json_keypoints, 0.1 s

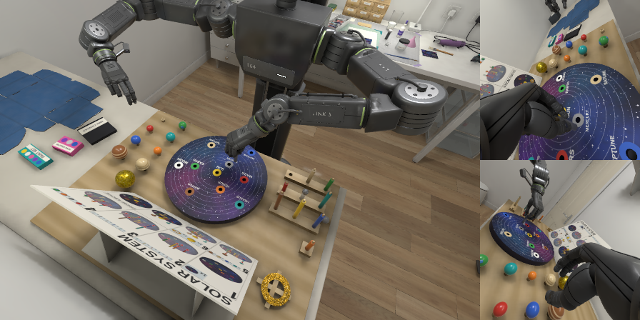R 453 -337 1011, 15 29 -95, 43 84 32, 30, tips 13 18 104, 20 60 105, 5 61 105, -8 34 55, -18 33 50. L 426 36 940, 0 -1 -100, -58 81 -1, 4, tips 13 -31 105, 17 -49 105, 2 -48 106, -8 -33 56, -18 -33 50. Base. Camera 847 221 1488, -57 -23 -79, -45 89 6
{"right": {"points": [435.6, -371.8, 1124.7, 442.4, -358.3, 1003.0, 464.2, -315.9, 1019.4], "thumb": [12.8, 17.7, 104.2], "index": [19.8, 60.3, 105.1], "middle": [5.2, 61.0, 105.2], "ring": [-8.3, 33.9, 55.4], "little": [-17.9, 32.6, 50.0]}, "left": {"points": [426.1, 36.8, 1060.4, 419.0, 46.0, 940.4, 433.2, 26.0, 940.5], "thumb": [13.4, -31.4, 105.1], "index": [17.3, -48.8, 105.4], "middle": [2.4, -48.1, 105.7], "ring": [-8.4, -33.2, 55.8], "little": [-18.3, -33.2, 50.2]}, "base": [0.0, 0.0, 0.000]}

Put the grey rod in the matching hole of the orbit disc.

{"right": {"points": [435.6, -372.2, 1124.6, 442.5, -358.5, 1003.0, 464.3, -316.1, 1019.4], "thumb": [12.8, 17.4, 104.6], "index": [20.6, 60.8, 105.6], "middle": [5.7, 61.0, 105.3], "ring": [-8.5, 34.1, 55.5], "little": [-17.9, 32.2, 50.8]}, "left": {"points": [431.8, 17.8, 1049.8, 426.7, 24.2, 929.7, 438.7, 8.2, 930.0], "thumb": [12.3, -37.4, 103.3], "index": [17.1, -47.3, 104.9], "middle": [2.6, -44.0, 103.7], "little": [-18.1, -33.2, 50.2]}, "base": [0.2, 0.0, -0.001]}
